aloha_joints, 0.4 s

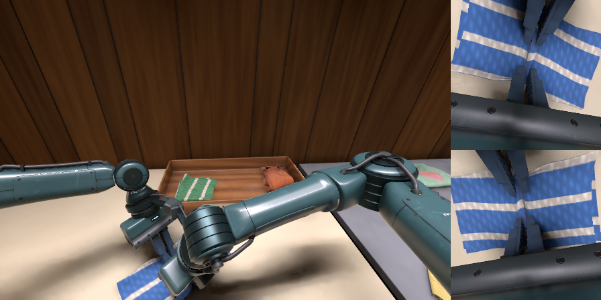R joints 88 14 -97 120 -116 74 64, 345 67 797, 27 29 -92, 72 -69 -1, 6. L joints 96 42 -105 106 114 -71 -76, 386 110 797, -27 -29 -92, -73 69 0, 7. Torso joints 255. Base. Camera 119 -6 1211, 88 -6 -47, -7 -100 0
[1.670, 0.734, -1.832, 1.848, 1.990, -1.245, -1.332, 0.06, 1.535, 0.246, -1.686, 2.095, -2.020, 1.283, 1.120, 0.06, 0.255, 0.000, 0.000, 0.000]

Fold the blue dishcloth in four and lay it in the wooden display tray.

[1.683, 0.738, -1.819, 1.854, 1.999, -1.262, -1.323, 0.07, 1.551, 0.246, -1.666, 2.090, -1.979, 1.300, 1.105, 0.01, 0.254, 0.000, 0.000, 0.000]
